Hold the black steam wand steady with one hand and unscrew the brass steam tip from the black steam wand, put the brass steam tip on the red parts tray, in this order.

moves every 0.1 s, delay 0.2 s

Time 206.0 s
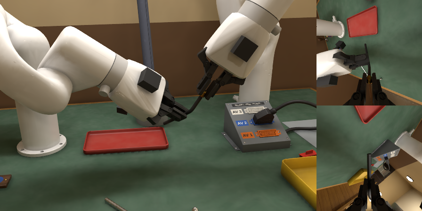C520 R511566413578559522523441577007e383484400 L525552410445583497583555511011e561461510

hold
L501499500500500500510
hold
hold
hold
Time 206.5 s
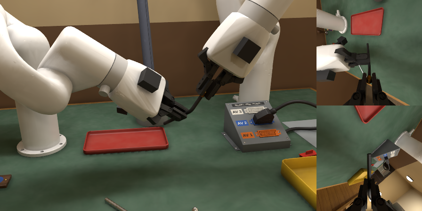C520 R511566413578559521523441577007e383484400 L525552410445583497582555517012e560461510

L500501500498503500500
L499502500487521500500
L499502500474540499500
L499501500466552499500
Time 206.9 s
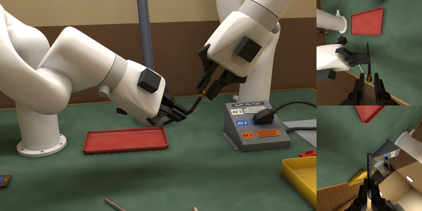C520 R511566413578559522523441577007e383484400 L525551409445583497582555516021e560462511

L499500500464554498500
L500501500463555498500
L499500500463555498500
L501500500464554499500
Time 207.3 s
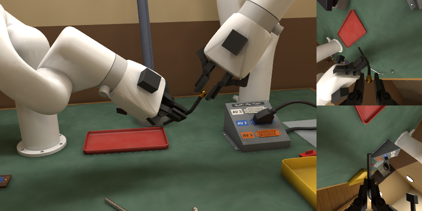C520 R511566413578559521523441577007e383484400 L525552409445583498570545446021e564461509

L500500500464554499500
L500500500464555498500
L499500501463555498500
L500499500464554498500
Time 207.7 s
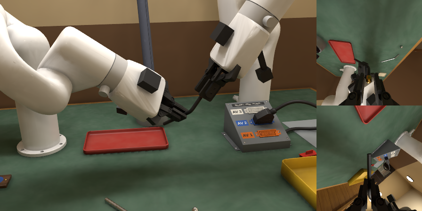C520 R511566413578559521523441577007e383484400 L525552409444583497510503401021e567460509

L501501500464554498500
L500500500464555498500
L500500500464555499500
L500500500464554499500
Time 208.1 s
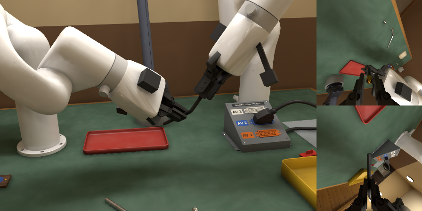C520 R511566413578559521523441577007e383484400 L525552410445583497441459431021e569460508

L500500500464554499500
L500500500464554498500
L500500500463555498500
L500500500464554498500e502500500
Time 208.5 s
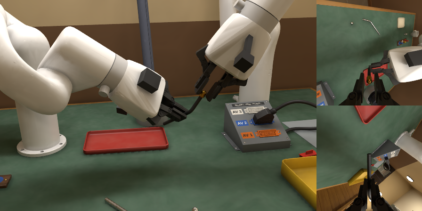C520 R511566413578559521523441577007e383484400 L525552410445583497417445513021e572459508

L500500500464554499500
L500500500464555499500
L500500500466551498479
L500500500478533499500
